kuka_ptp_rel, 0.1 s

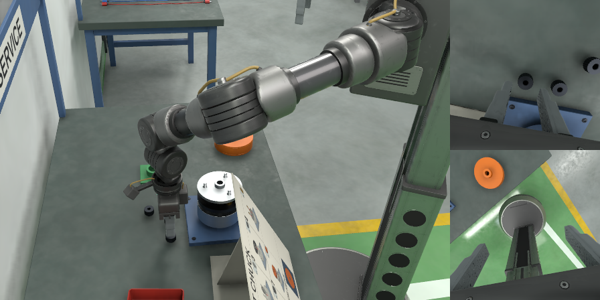R joints 115 14 -72 143 -83 34 -134, 300 -101 410, 0 0 -100, 0 -100 0, 110. L joints 84 53 -121 87 -55 -1 -31, 482 459 58, -1 0 -100, 42 -91 0, 38. Torso joints 896. Base. Camera 130 1256 957, 21 -76 -61, -96 -29 3

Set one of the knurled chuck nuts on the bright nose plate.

L: PTP_REL {A1 -0.05, A2 0.05, A3 0.00, A4 0.18, A5 0.04, A6 -0.14, A7 0.09}
